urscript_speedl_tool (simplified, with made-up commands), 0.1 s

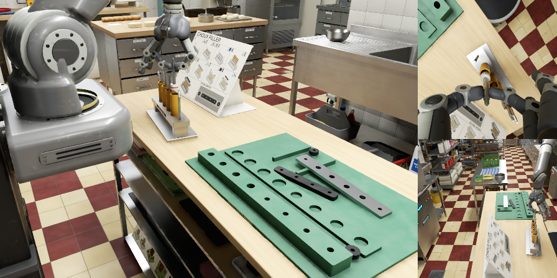R -118 305 1161, -4 100 2, -98 -4 22, 5, tips 0 -17 157, 30 95 176, 0 12 159, -30 94 177. Base. Camera 1375, 0 44 90, 100 0 0

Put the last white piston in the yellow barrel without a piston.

speedl(in_tool([0.002, 0.000, 0.008, 0.00, 0.00, 0.00]), a=5)
rq_move(255)
set_thumb([0.000, 0.000, 0.000])
set_index([0.000, 0.000, 0.000])
set_middle([0.000, 0.000, 0.000])
set_ring([0.000, 0.000, 0.000])
set_base([0.000, 0.000, 0.00])
